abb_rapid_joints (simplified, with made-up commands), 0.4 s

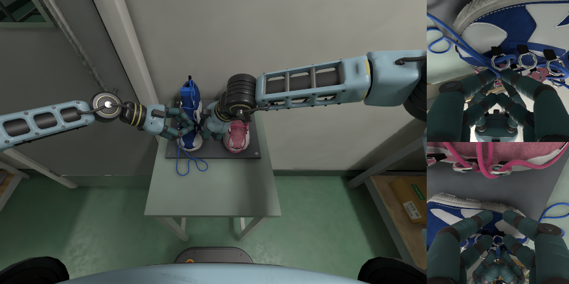R joints 104 25 -115 105 -101 45 82, 503 20 916, 31 35 -88, -94 -2 -34, 11, tips 19 -14 131, 19 14 131, -19 14 131, -19 -14 131. L joints 83 61 -101 109 -55 31 12, 496 84 932, 20 -79 -58, 95 2 31, 3, tips 19 10 131, 19 -9 131, -19 -7 130, -19 5 131. Torso joints 680. Base. Head 0 55. Camera 141 1 1370, 56 0 -83, 0 -100 0
T_ROB_R: MoveAbsJ [104.2,25.0,-114.8,105.4,-100.7,44.9,81.8], v10, fine, tool0;
T_ROB_R: g_MoveTo 11.0;
T_ROB_R: Set_thumb [18.7,-13.6,131.3];
T_ROB_R: Set_index [18.6,13.6,131.2];
T_ROB_R: Set_middle [-18.6,14.4,131.1];
T_ROB_R: Set_ring [-18.6,-14.4,131.0];
T_ROB_L: MoveAbsJ [83.1,61.1,-100.7,109.3,-55.3,30.6,12.5], v10, fine, tool0;
T_ROB_L: g_MoveTo 2.6;
T_ROB_L: Set_thumb [18.8,10.1,130.6];
T_ROB_L: Set_index [18.6,-8.7,130.8];
T_ROB_L: Set_middle [-18.6,-7.1,130.3];
T_ROB_L: Set_ring [-18.6,4.6,130.5];
Set_torso [680.3];
Set_base [0.0,0.0,0.0];
Set_head [0.1,55.0];

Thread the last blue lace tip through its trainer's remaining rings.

T_ROB_R: MoveAbsJ [103.5,25.4,-114.8,105.2,-101.1,43.8,81.7], v10, fine, tool0;
T_ROB_R: g_MoveTo 11.2;
T_ROB_R: Set_thumb [18.7,-13.2,130.8];
T_ROB_R: Set_index [18.6,14.0,131.3];
T_ROB_R: Set_middle [-18.6,14.4,131.5];
T_ROB_R: Set_ring [-18.6,-14.7,131.3];
T_ROB_L: MoveAbsJ [83.9,60.8,-101.4,109.5,-56.4,30.1,14.2], v10, fine, tool0;
T_ROB_L: g_MoveTo 0.0;
T_ROB_L: Set_thumb [18.8,4.7,128.0];
T_ROB_L: Set_index [18.6,0.7,126.1];
T_ROB_L: Set_middle [-18.6,1.2,126.4];
T_ROB_L: Set_ring [-18.6,-4.8,125.7];
Set_base [0.0,0.1,0.0];
